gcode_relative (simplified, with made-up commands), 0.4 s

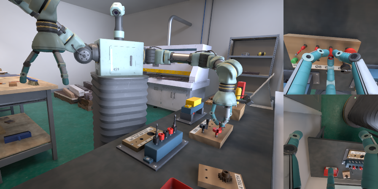R 381 -356 272, 0 0 -100, 0 100 0, 142, tips 0 -82 147, 71 41 147, -71 41 147. L 571 307 77, 0 0 -100, 85 -53 0, 10, tips 0 13 146, 11 -6 146, -11 -7 147. Base. Camera 994 -314 345, -87 44 -22, 44 90 3

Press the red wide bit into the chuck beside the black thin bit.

T2 G91 G1 X-0.5 Y-0.4 Z17.3 A0.0 B0.0 C0.0 S0.0
T2 M100 (thumb) 0.0 -1.7 -1.1
T2 M100 (index) -2.2 1.2 -1.4
T2 M100 (middle) 1.7 1.4 -2.2
